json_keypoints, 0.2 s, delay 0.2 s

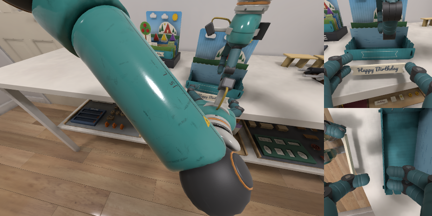R 525 -108 74, -1 0 -100, 98 -22 0, 25, tips 0 -21 130, 12 21 131, -12 21 130. L 464 -76 42, 96 -19 -20, -21 -98 -8, 91, tips 0 55 145, 12 -50 147, -12 -55 146. Base. Head 11 43. Camera 189 16 229, 72 14 -68, 19 -98 0
{"right": {"points": [525.7, -107.2, 194.0, 503.2, -102.9, 74.2, 546.9, -112.7, 73.9], "thumb": [0.0, -21.3, 129.8], "index": [11.5, 20.6, 130.6], "middle": [-11.5, 20.6, 130.2]}, "left": {"points": [348.9, -53.5, 65.9, 453.0, -129.8, 37.6, 475.8, -21.9, 46.8], "thumb": [0.0, 55.4, 145.2], "index": [11.5, -50.1, 146.8], "middle": [-11.5, -54.7, 146.3]}, "base": [0.0, 0.0, 0.000], "head": [0.193, 0.748]}

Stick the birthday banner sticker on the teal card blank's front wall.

{"right": {"points": [525.3, -107.4, 194.3, 502.9, -103.0, 74.4, 546.8, -112.6, 74.3], "thumb": [0.0, -21.5, 129.9], "index": [11.5, 20.8, 130.4], "middle": [-11.5, 20.8, 130.2]}, "left": {"points": [348.9, -57.6, 61.1, 453.4, -132.6, 33.1, 475.7, -27.1, 43.4], "thumb": [0.0, 54.1, 145.3], "index": [11.5, -49.8, 146.8], "middle": [-11.5, -52.0, 146.6]}, "base": [0.1, -0.2, 0.000]}
